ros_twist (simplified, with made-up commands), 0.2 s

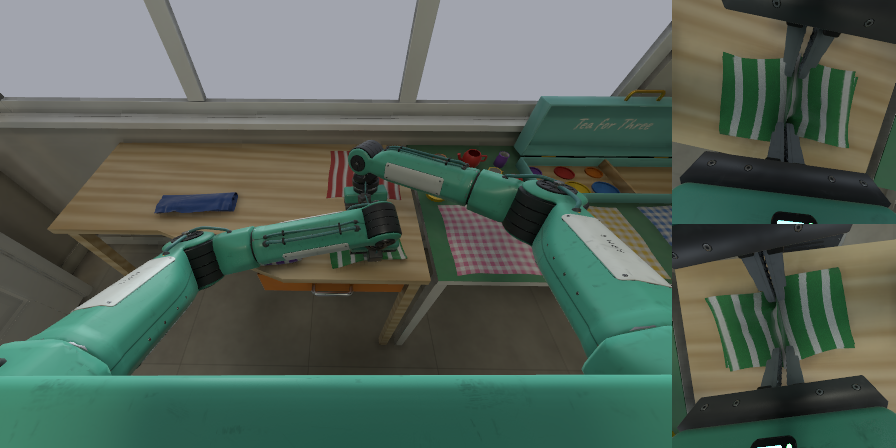R 605 -83 775, -28 -3 -96, -8 100 -1, 8. L 515 -88 774, 28 1 -96, 7 -100 1, 2. Base. Head 0 52. Camera 131 -1 1395, 61 0 -79, 0 -100 0

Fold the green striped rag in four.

right_twist: {linear: {x: 0.004, y: -0.001, z: 0.050}, angular: {x: 0.00, y: 0.00, z: -0.05}}
right_gripper: {position: 0.005}
left_twist: {linear: {x: 0.004, y: 0.003, z: 0.050}, angular: {x: 0.00, y: 0.00, z: 0.00}}
left_gripper: {position: 0.000}
cmd_vel: {linear: {x: 0.000, y: 0.000}, angular: {z: 0.00}}
head: {pan: 0.00, tilt: 0.00}
